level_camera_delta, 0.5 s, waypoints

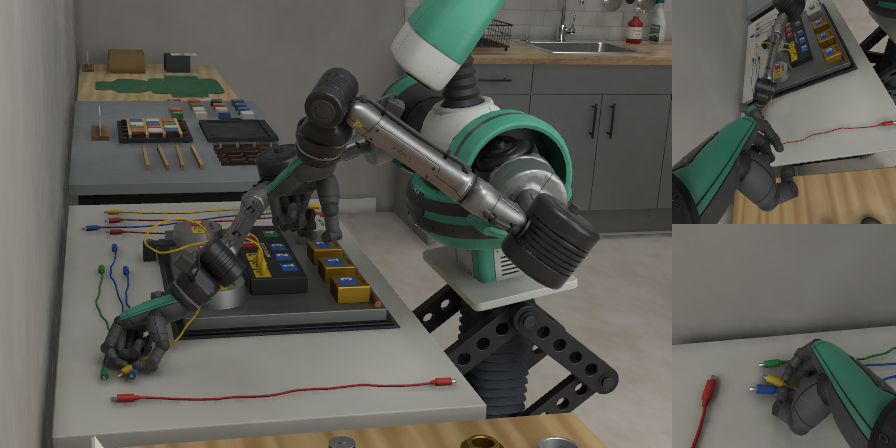R -293 681 1430, -14 84 -52, -97 0 25, 1, tips 18 34 105, 19 56 107, 7 44 69, -10 40 62, -21 40 56. L -6 418 1288, 17 98 -13, 53 -20 -82, 11, tips 17 -28 107, 17 -66 108, 6 -43 74, -10 -40 66, -21 -39 59. Base. Camera 680, 1 29 96, 100 -4 0

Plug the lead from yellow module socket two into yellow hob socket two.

R500502500501498500499t501507497i502491496m500500495r500501495l500501497 L499500499500500500501t500500500i500502500m500500500r500500499l500500500 B500500500
